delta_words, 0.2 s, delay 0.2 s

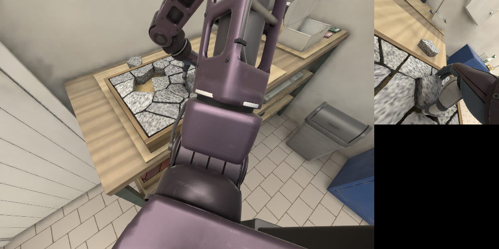R 31 331 451, 2 100 -3, 96 -1 30, 68, tips 12 -2 104, 20 81 105, 5 76 106, -8 36 47, -18 35 43. Base. Head -72 54. Camera 427, 0 81 59, 100 0 0

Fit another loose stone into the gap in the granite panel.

R down 7 near 1 tipaway 0 close 15t501523500i499484501m501492499r500500500l500500500 B500500500
